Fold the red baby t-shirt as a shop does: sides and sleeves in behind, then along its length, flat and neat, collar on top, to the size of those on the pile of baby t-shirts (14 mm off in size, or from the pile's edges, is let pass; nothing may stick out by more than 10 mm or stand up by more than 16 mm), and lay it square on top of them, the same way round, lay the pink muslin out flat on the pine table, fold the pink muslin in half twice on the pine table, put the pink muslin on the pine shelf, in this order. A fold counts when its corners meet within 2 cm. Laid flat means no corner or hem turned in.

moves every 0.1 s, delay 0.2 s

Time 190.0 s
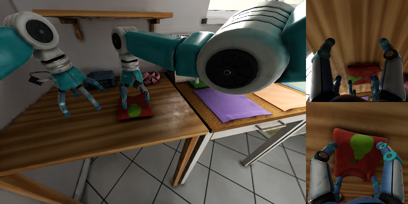C537 R479562343500600501409499542117t500435623i565500624m500565623r435500623e531506292 L438555326511599512417503555126t500571623i571500623m500429623r429500623e408524255 E489537

R500500500500504500500
R500499499 L500499499
hold
hold
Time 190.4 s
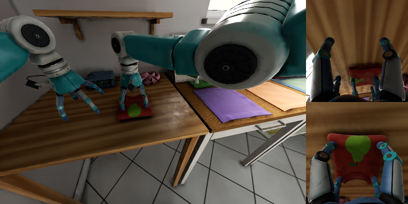C537 R478564343501600500416500554119t500434623i566500624m500566623r434500623e531504293 L438556324511599513417502555126t500572623i573500623m500427623r428500623e407525253 E489537

L500498499
hold
Re503496504
hold
R500500500
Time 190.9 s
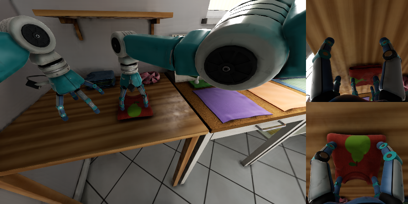C537 R478564343500600500416500554119t500434623i566500624m500566623r434500623e531504293 L438556324511599513417502555126t500572623i573500623m500427623r428500623e407525253 E489537

R499503499
R500505499
R501508499
R500510499
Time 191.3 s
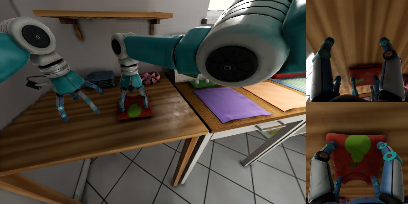C537 R478565343500600500416500554119t500434623i566500624m500566623r434500623e531503294 L438557324511599513417502555126t500572623i573500623m500427623r428500623e407525253 E489537

R500509499
R500506499
R500504499
R500502500
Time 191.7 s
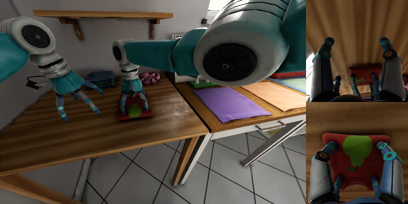C537 R478570343500600500416500554119t500434623i566500624m500566623r434500623e530503293 L438557324511599513417502555126t500572623i573500623m500427623r428500623e407525253 E489537

hold
hold
hold
Ri501500499
